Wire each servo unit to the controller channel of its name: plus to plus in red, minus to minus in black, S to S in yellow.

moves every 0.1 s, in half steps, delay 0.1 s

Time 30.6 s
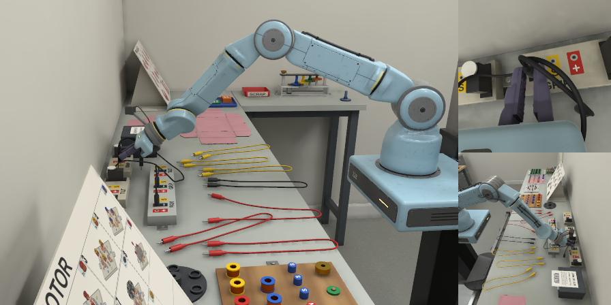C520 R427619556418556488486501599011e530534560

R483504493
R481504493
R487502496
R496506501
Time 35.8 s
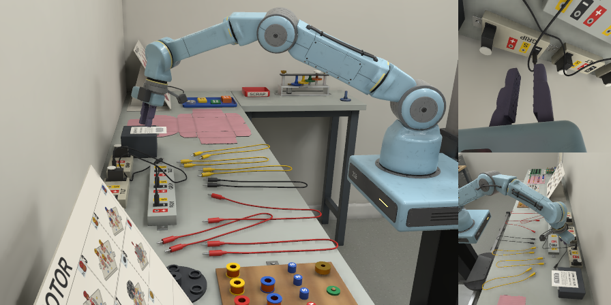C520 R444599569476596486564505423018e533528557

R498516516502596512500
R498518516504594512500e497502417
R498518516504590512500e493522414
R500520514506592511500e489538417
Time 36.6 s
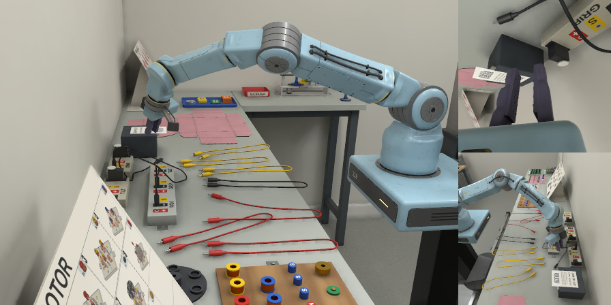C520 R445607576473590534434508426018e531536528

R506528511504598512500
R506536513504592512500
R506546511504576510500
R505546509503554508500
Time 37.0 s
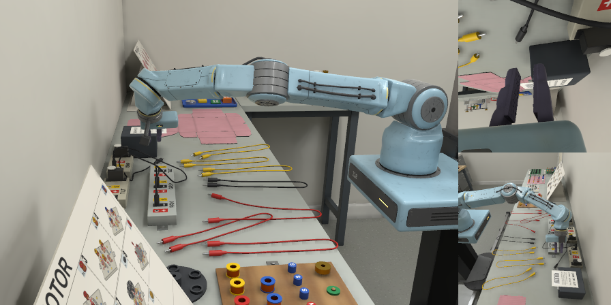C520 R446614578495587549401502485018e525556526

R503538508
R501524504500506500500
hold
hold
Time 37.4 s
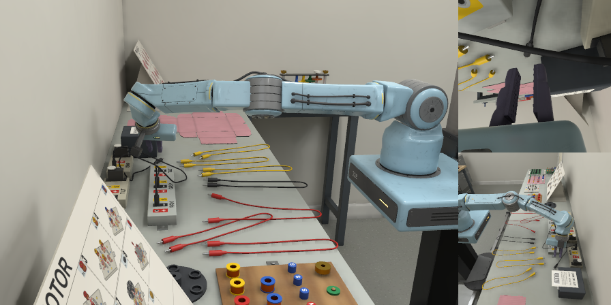C520 R446621579502586550400500503018e523566532

hold
hold
R498524529500500500509
R498546551500500500510
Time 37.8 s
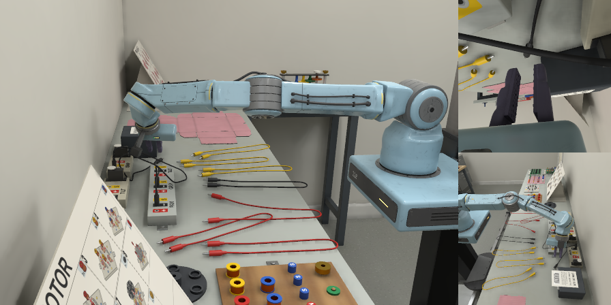C520 R446621580501586550400500503018e523566533

R499552545
R499542520
R499526504
hold
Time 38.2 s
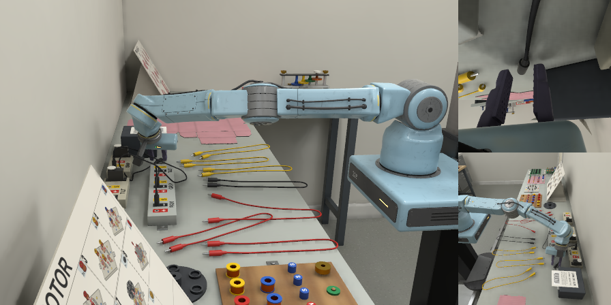C520 R446631587502586550400500503028e522573540

R500500500
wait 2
R500502500
R500504500500500500472
hold
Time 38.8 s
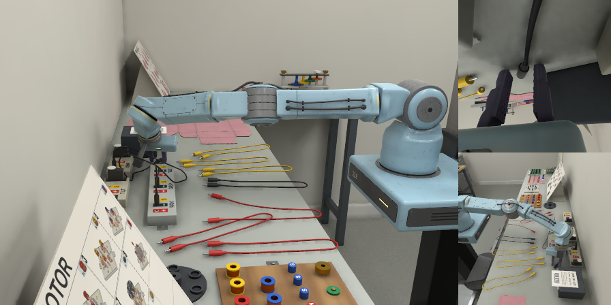C520 R446632588502586550400500503028e522574541

hold
hold
hold
hold
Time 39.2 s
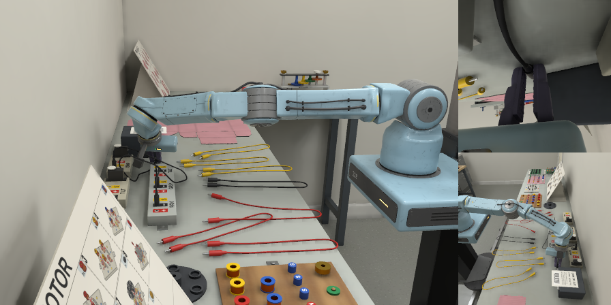C520 R446632588502586550400500503011e522574541

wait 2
R500492500
R500478500
R500458500
R502440500
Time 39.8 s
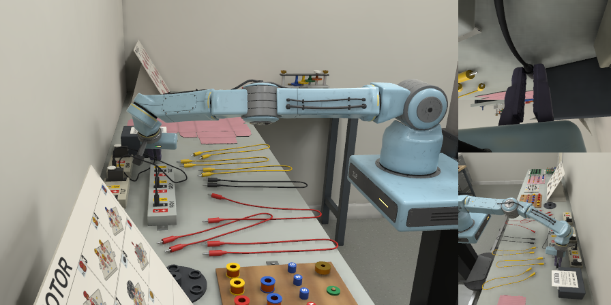C520 R446629588502587550400500503011e522573540

R512428500
R525424502e509440454
R538432498498500502500e515434437
R552444498496500503500
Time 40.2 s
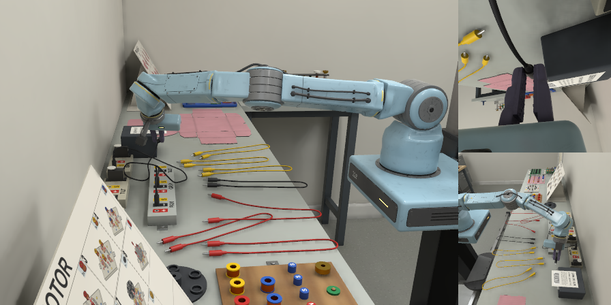C520 R448615588501587550400500503011e523562534

R560450495494500503500
R566454492491498505500
R573456489487498508500
R579458486483498511500
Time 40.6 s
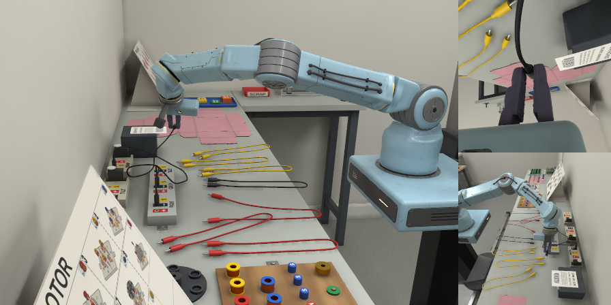C520 R463603586497589545400496502011e530545520

R590458480478498514500
R599458473474496516500e572380481
R604460464472496516500e582378495
R607462457468496517500e595374512
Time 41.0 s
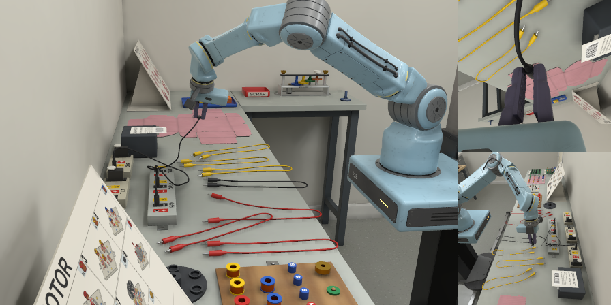C520 R482594581485595529401484501011e543521513

R607464449468494517500e605378524
R608466441468494517500e614384533
R601470432472496514500e614402531
R588474430476498512500e608422528
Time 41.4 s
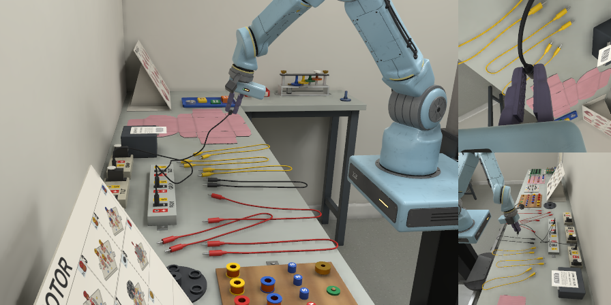C520 R506586569472596506404472502011e565494518

R564482442483498509500e582448520
R537490464491498505500
R515496481
R505498493498500500500
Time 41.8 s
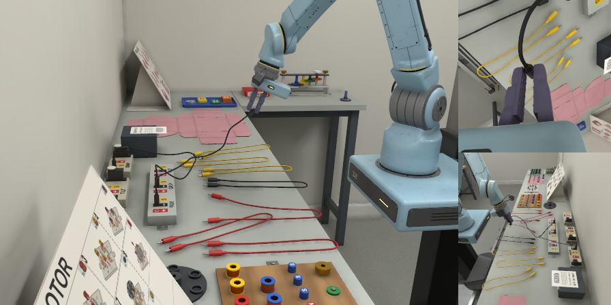C520 R518583558466594496406466504011e583482522

hold
hold
R502500498
R506498487
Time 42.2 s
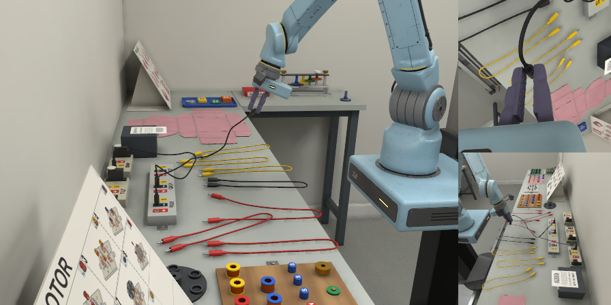C520 R518582558466594495406466504011e584481523

R514494472
R525488450
R530486433e561482491
R532484422e564484484
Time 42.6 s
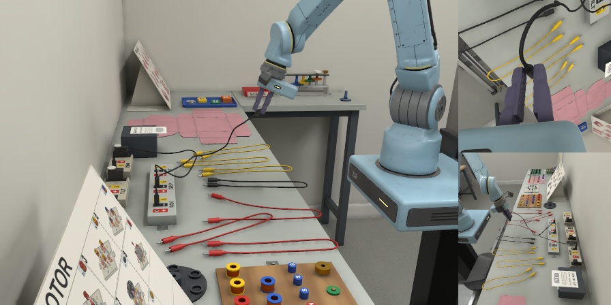C520 R522581550466594495406466504011e590479521

R528484419e559492473
R521484414
R514484409496500499500
R503480388490504500500
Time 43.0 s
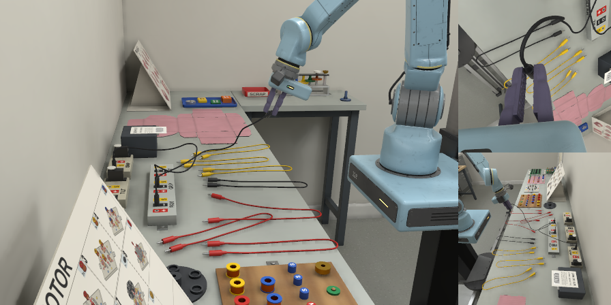C520 R527577532466594495406466504011e603477515

R485480375480510503500
R458484371466518505500
R433490383455526507500e467520469
R411496398444532507500e441526473
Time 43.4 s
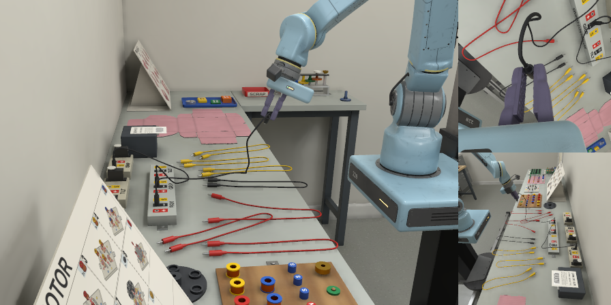C520 R522573505463591482408466521011e608480505

R398502415441532509500e423534473
R387508435441536511500e416544466
R381514448445540513500e416558454
R375524461454550515500
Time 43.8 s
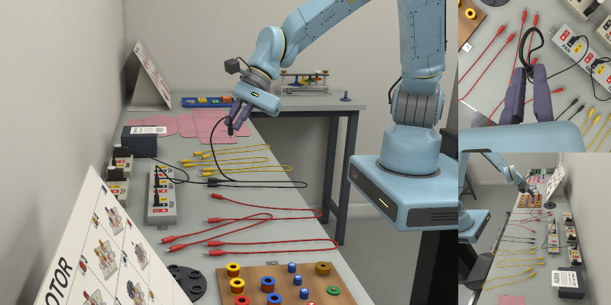C520 R500575488449576459420477556011e594488498

R368532472464562516500
R366544482470566515500
R373552489472562514500
R378564497476558514500
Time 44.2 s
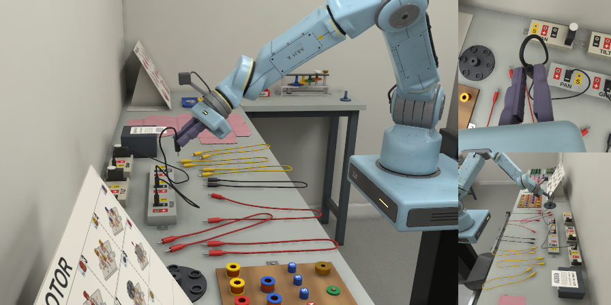C520 R473583481426559469454490588011e579507482

R385576500479550511500
R401586503487532508500
R415596503493518505500
R440592503
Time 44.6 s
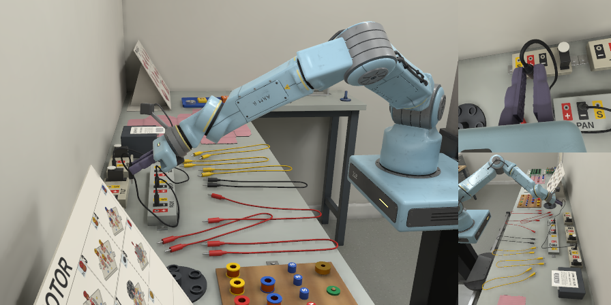C520 R452597480415551485482499598011e566532473

R462578506
R479554507
R488534504
R494514503
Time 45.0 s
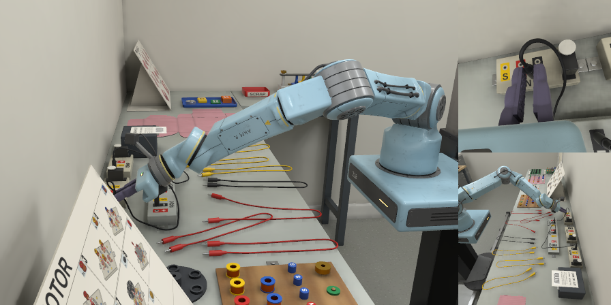C520 R442614480414550487485500599011e557549473

hold
hold
hold
R488512500
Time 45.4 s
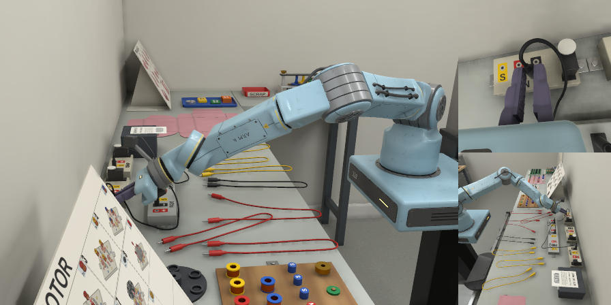C520 R442615481414550487485500599011e556551473

R477522497
R475522498
R480512499
R479506497
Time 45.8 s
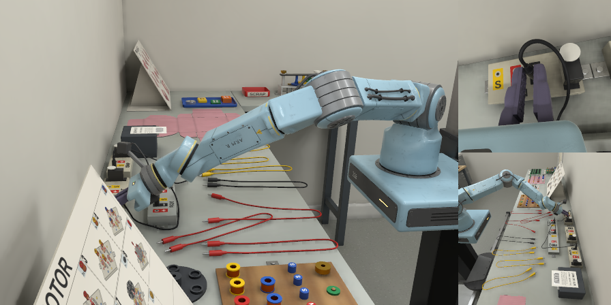C520 R438619480414550487486500599011e553554475

R479504497
R488504498
R496506499
R498516500
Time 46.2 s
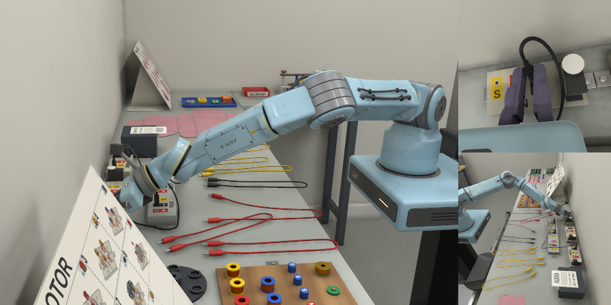C520 R435619480414550487486500599011e550556478

R498528500
R500540500
R504548501
R504536501
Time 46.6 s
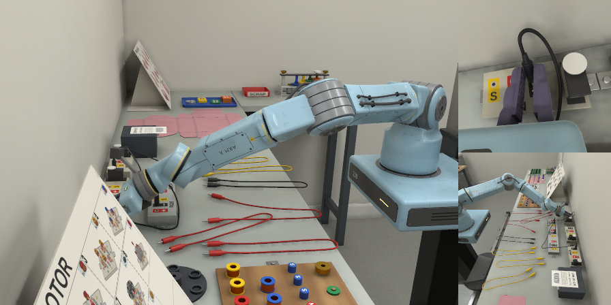C520 R434623480414549487486501599012e550559478

hold
R502504500
R502498500
R502496502
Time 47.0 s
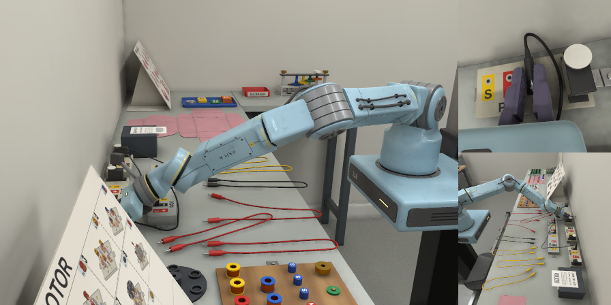C520 R434625480414550487486500599011e550561478

hold
hold
hold
R500492500
R500484500
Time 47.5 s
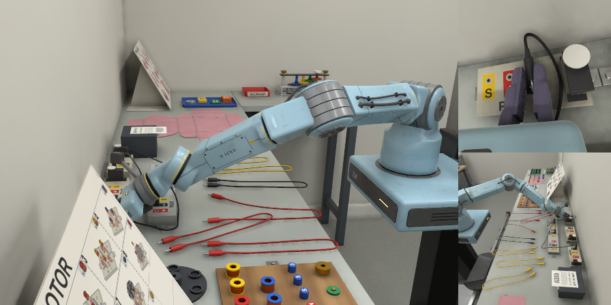C520 R434624480414550487485500599011e550560478

R502468500
R506450501502498500500e512458498
R521432507510492498500e518434499
R534426513519482495500
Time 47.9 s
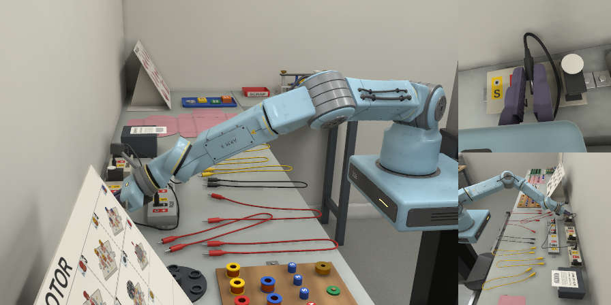C520 R435617480415550487485500599011e551554478

R539438514533468491500
R539454514545454487500
R539470516552448486500
R539478518552446486500
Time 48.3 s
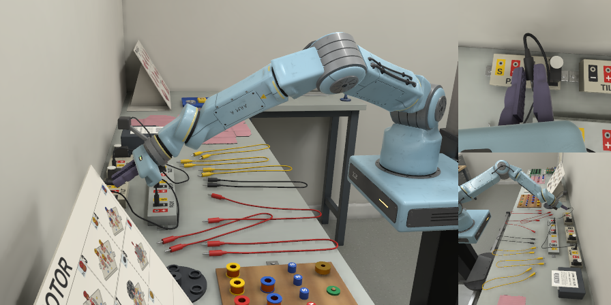C520 R443604483421559481462479590011e554536482

R539482518552446486500e508462515
R544486522558442483500e512476502
R548492523564438482500e514480500
R549496527566432482500e511480504
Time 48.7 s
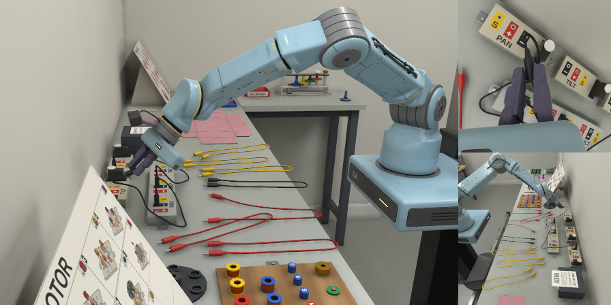C520 R452599487438575478428455552011e557526486

R549498529564428482500e509482505
R551504527549422478500
R552508522532412469500
R550512525516408461500
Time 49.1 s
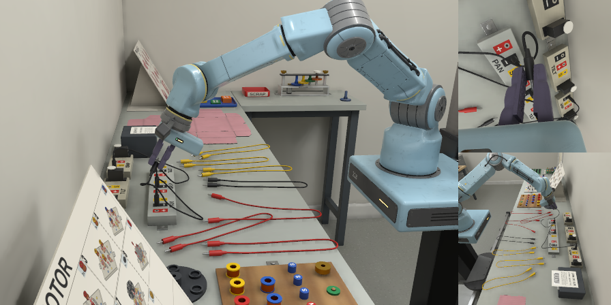C520 R463599492459590487411457486011e558520488

R550516523508410458500
R552522522503408457500
R550526525503408457500
R548534525503408457500e447550537
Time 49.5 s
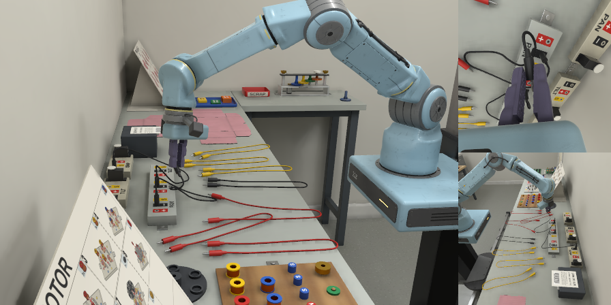C520 R475602497500598480434485427011e549519503

R546542525503408457500e449566522
R542556524504416459500
R536568525503428465500
R527576518502450475500
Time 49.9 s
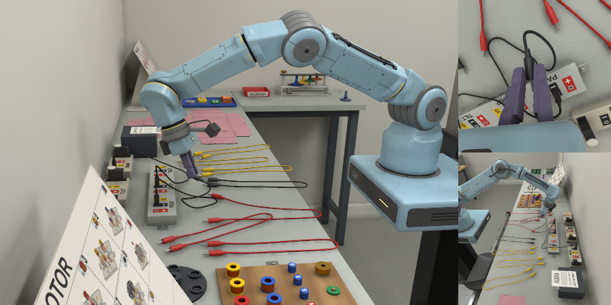C520 R485611503540592496492499400011e539531509

R516578510
R507562505500496498500
R503544504
R500528500
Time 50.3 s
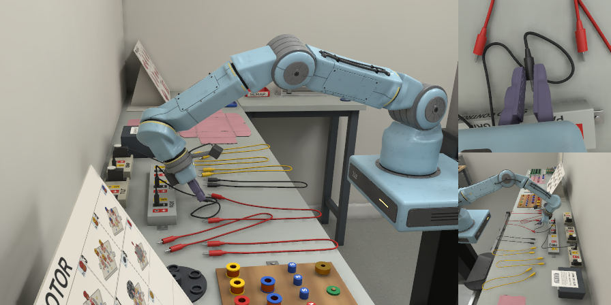C520 R489626505550586507514499401011e534542509

R500514498
R500506498
R500504500
hold
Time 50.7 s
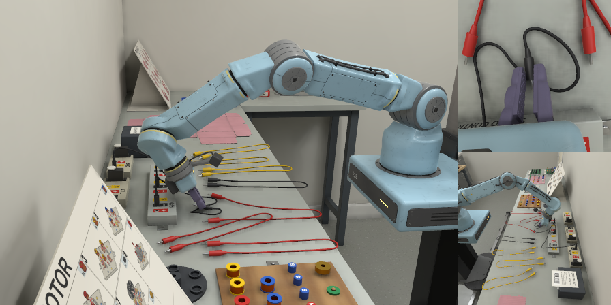C520 R489630505550587507514499401011e534545509

hold
hold
hold
hold
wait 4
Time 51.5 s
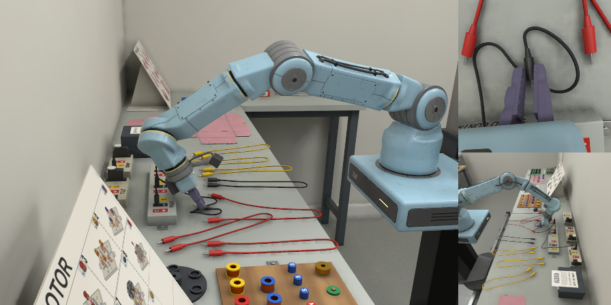C520 R489630505550587506514499401011e534545509

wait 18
R500500500500500500510
R500500500500500500507
hold
hold
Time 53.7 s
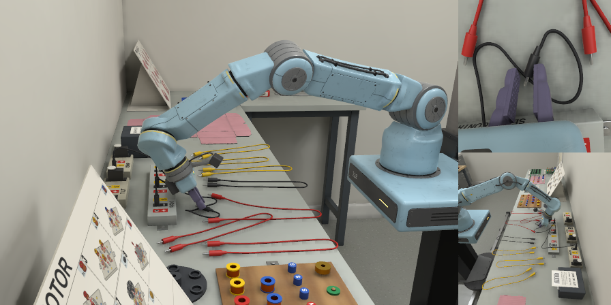C520 R489630505550586507514499401018e534545509

hold
R498502498498498514500e515478481
R495506495495498533500
R497508494495500543500
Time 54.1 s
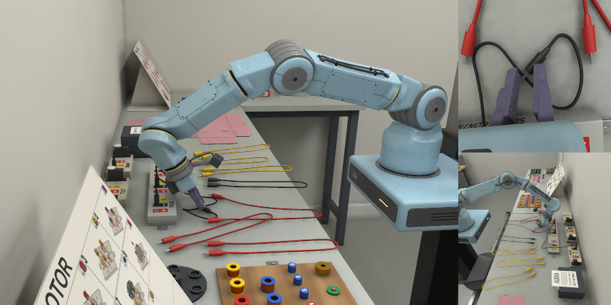C520 R489630505549587506514499401018e535543507

R500508498493502546500
R502510500493500546500
R504510501495500545500
R506512501495500543500
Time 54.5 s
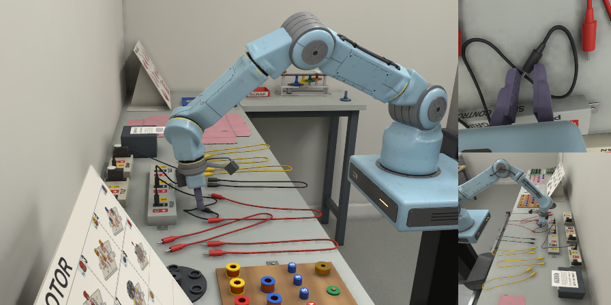C520 R488631504514599501515499401018e543528503

R508512501494500539500
R508512501492500540500
R508514501494500537500
R508516501495500535500
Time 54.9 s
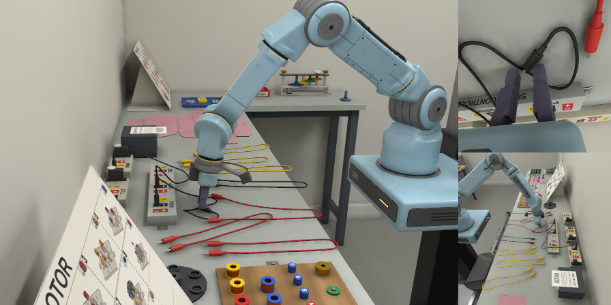C520 R488630505482598497515500401018e549516505

R508516501495500531500
R508516501495500531500
R508516499495500531500e466510582
R505516495493500535500e468520556
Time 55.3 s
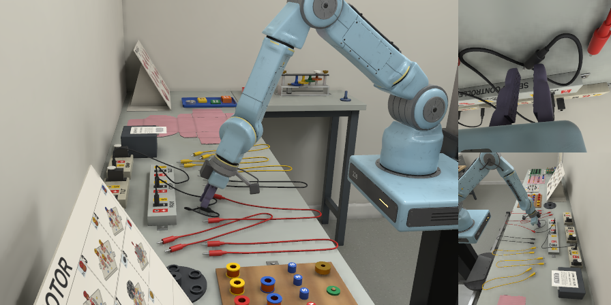C520 R489629506455589494515501401018e547511521

R505516493494498527500e476524528
R503516491496498511500e483518511
R503518493e490514502
R503518493
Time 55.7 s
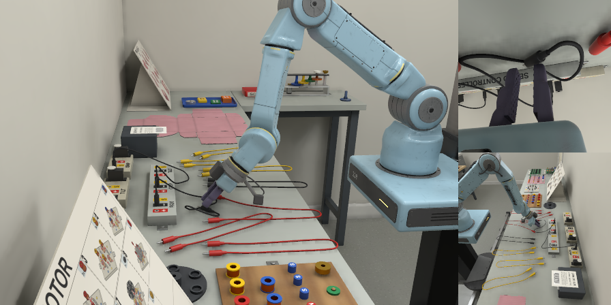C520 R490629506438578492514501401018e543513528

hold
hold
hold
R510484488493522495500
